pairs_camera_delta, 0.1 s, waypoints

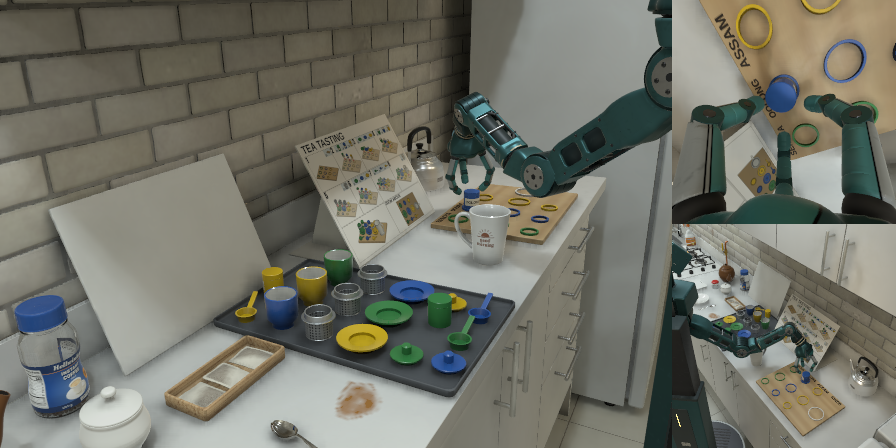R 349 -104 1572, 15 86 49, 5 48 -87, 54, tips 0 -35 153, 31 18 153, -30 17 152. Base. Camera 539, -5 -94 -34

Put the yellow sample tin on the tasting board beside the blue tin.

position x=-64 y=+18 z=-80 rotation rx=+1.2 ry=-10.2 rz=-0.7 thumb thumb_x=+0 thumb_y=+0 thumb_z=+0 index index_x=-1 index_y=+0 index_z=+0 middle middle_x=+0 middle_y=+0 middle_z=+0 | base forward=+1 left=+0 turn_left=+0.0
